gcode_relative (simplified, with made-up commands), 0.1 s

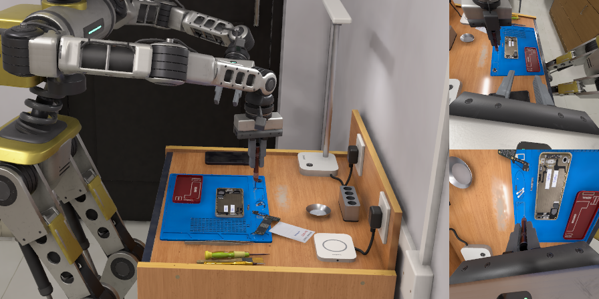R 500 63 90, 0 0 -100, -89 -45 0, 11. L 380 235 184, 0 -80 -60, -100 0 0, 40. Base. Camera 797 -1607 825, -20 90 -38, 97 23 3

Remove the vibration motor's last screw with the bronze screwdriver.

T1 G91 G1 X0.5 Y0.3 Z-0.9 A0.0 B0.0 C-4.8 S0.0
